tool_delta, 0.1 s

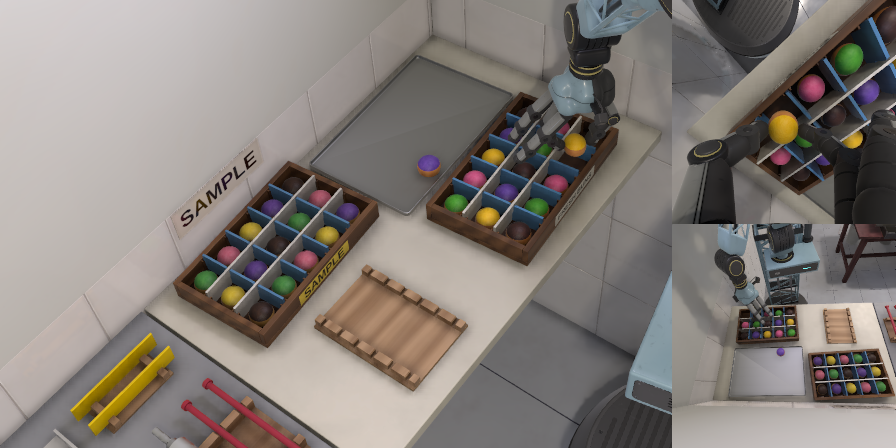R 284 1412 1327, -5 100 -1, -99 -5 -15, 37, tips 0 -33 176, 30 116 165, 0 28 178, -30 111 168. Base. Camera 1508, -10 77 63, 99 13 0

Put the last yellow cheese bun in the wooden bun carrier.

R501500507500500500485t500502499i500501499m500499500r500500500
